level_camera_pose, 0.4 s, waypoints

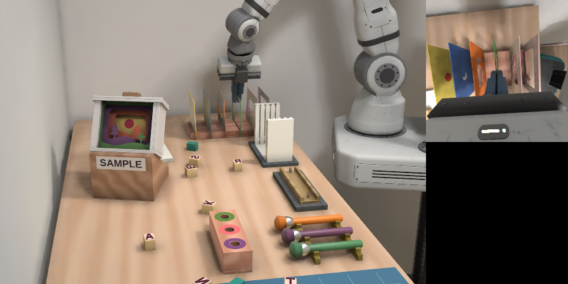R 62 462 1656, -5 94 34, 99 0 16, 1. Camera 1364, 0 34 94, 100 1 0
R515615664495594534599500516001

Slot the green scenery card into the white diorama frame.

R516613664495594534599500516005
